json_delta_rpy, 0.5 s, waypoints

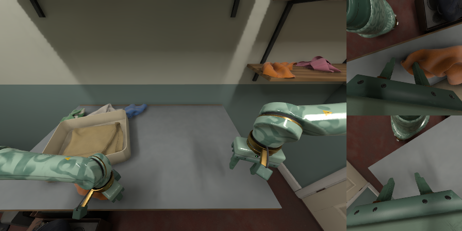R 339 -233 172, 0 -1 -100, 28 96 -1, 55. L 308 234 23, 3 4 -100, 51 86 5, 47. Base. Head 0 40. Camera 154 0 556, 77 0 -64, 0 -100 0

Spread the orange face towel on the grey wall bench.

{"right": {"position": {"x": 0.3, "y": 0.0, "z": -0.1}}, "left": {"position": {"x": 0.5, "y": 0.5, "z": -5.6}}, "base": {"forward": -0.2, "left": -0.2, "turn_left": 0.0}}
